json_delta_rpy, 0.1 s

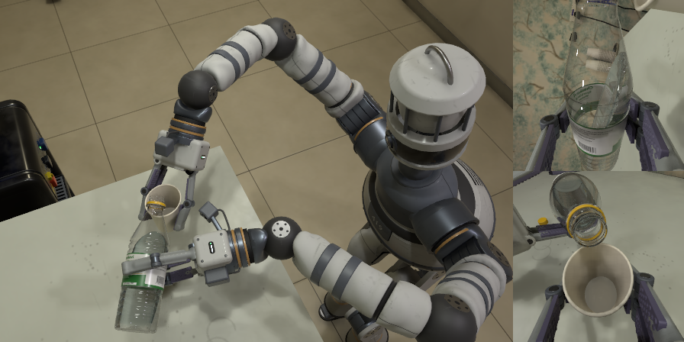R 555 -68 1163, 55 56 -63, 68 -73 -6, 52. L 626 38 1204, 98 -20 -7, -11 -19 -97, 60. Camera 592 398 1923, -24 -52 -82, -91 42 1

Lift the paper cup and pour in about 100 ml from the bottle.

{"right": {"grip": 0.43}, "left": {"grip": 0.47}}
